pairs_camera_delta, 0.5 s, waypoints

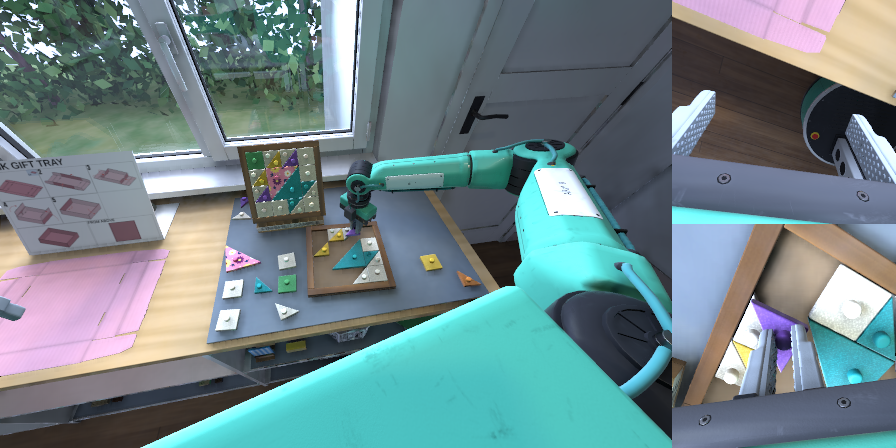R 66 12 755, 0 66 75, 70 54 -47, 13. L -586 161 353, 0 66 75, 93 -27 24, 110. Base. Head -21 49. Camera 1401, 0 -66 -75

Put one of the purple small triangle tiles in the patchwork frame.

R: position x=+0 y=+8 z=+9 rotation rx=-0.1 ry=+0.2 rz=-0.1 grip=-5 | L: position x=+0 y=+0 z=+0 | base forward=+0 left=+0 turn_left=+0.0
